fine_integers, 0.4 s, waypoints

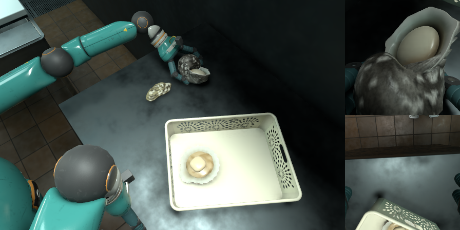R 371 -237 1043, 0 0 -100, 0 100 0, 126, tips 0 -75 146, 12 74 147, -12 74 147. L 794 10 926, 34 -74 -57, -94 -33 -12, 68, tips 0 48 145, 12 -38 147, -12 -36 146. Camera 411 -362 1563, 30 38 -88, 79 -62 0
37051,-23693,104345,12,31406,22,12610,0,-7489,14559,1152,7362,14674,-1151,7362,14674,79361,968,92606,19578,-14804,11213,6805,0,4797,14540,1152,-3838,14654,-1151,-3598,14614

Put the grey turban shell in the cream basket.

37032,-23705,104323,14,31405,23,12610,0,-7487,14560,1151,7360,14675,-1152,7360,14675,79295,964,93173,19592,-14781,11186,5120,0,1856,14077,1151,-1034,14052,-1152,-1877,14275
